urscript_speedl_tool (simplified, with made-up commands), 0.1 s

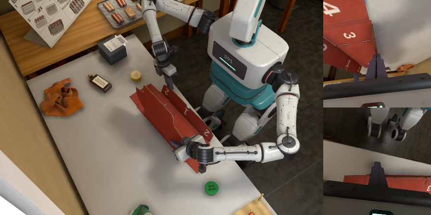R 0 1358 1008, 18 97 -13, 59 -21 -78, 0. L 10 1313 676, -44 70 57, -80 -1 -60, 2. Base. Camera 1388, -3 84 55, 100 3 0

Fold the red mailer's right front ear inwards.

right: speedl(in_tool([-0.070, -0.006, -0.007, 0.00, 0.00, 0.00]), a=5)
right: rq_move(255)
left: speedl(in_tool([0.001, 0.005, 0.002, 0.06, -0.02, -0.08]), a=5)
left: rq_move(255)
set_base([0.000, 0.000, 0.00])
